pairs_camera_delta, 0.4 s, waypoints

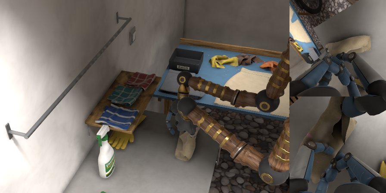R 185 188 1880, -7 98 18, -94 -12 31, 44, tips 0 -29 163, -25 0 113, 0 35 179, 16 0 150. L 226 157 1748, 18 41 90, 15 89 -44, 0, tips 0 6 175, -25 0 113, 0 -13 179, 16 0 150. Base. Camera 2206, -1 -81 -59

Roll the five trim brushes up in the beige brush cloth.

R: position x=-3 y=-7 z=+9 grip=+1 thumb thumb_x=+0 thumb_y=-1 thumb_z=+2 index index_x=-1 index_y=+0 index_z=+1 middle middle_x=+0 middle_y=+0 middle_z=+0 ring ring_x=+3 ring_y=+0 ring_z=-3 | L: position x=+0 y=+0 z=+0 thumb thumb_x=+0 thumb_y=-3 thumb_z=-2 index index_x=-1 index_y=+0 index_z=+1 middle middle_x=+0 middle_y=+9 middle_z=-5 ring ring_x=+3 ring_y=+0 ring_z=-3
